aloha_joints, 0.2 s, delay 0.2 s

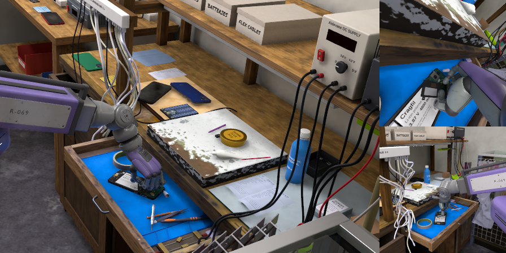R joints -48 71 27 -32 -57 69, 463 350 14, -11 -2 -99, 99 -13 -10, 4, tips 18 31 104, 18 64 105, 6 36 87, -9 31 78, -18 32 70. Torso joints 556. Camera 773 -900 934, -14 87 -48, 97 21 10
[-0.831, 1.233, 0.027, -0.551, -1.000, 1.202, 0.04, 0.018, 0.031, 0.104, 0.018, 0.064, 0.105, 0.006, 0.036, 0.087, -0.009, 0.031, 0.078, -0.018, 0.032, 0.070, 0.556]

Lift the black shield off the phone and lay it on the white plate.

[-0.825, 1.262, 0.045, -0.468, -1.162, 1.149, 0.04, 0.017, 0.031, 0.104, 0.018, 0.064, 0.105, 0.006, 0.036, 0.087, -0.009, 0.031, 0.078, -0.018, 0.032, 0.070, 0.556]
